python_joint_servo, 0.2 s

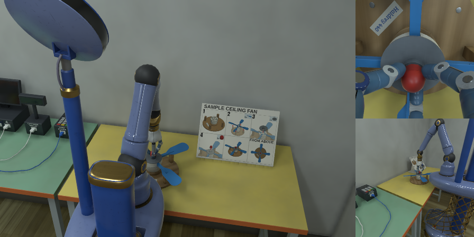R joints 15 20 15 131 -10 30 -10, 397 -7 124, 0 0 -100, 95 32 0, 23, tips 0 -21 147, 15 9 146, -16 12 147. Torso joints 594. Base. Camera -931 -302 1210, 83 11 -54, 16 -99 4
arm.servo_j([0.259, 0.348, 0.263, 2.293, -0.179, 0.516, -0.181])
arm.gripper.move(0.023)
arm.move_thumb(0.000, -0.021, 0.147)
arm.move_index(0.015, 0.009, 0.146)
arm.move_middle(-0.016, 0.012, 0.147)
torso.move(0.594)
base.move(0.000, 0.000, 0.000)

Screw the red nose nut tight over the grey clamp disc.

arm.servo_j([0.145, 0.338, 0.136, 2.294, -0.092, 0.512, 0.243])
arm.gripper.move(0.009)
arm.move_thumb(0.000, -0.006, 0.140)
arm.move_index(-0.001, 0.001, 0.137)
arm.move_middle(0.000, -0.005, 0.136)
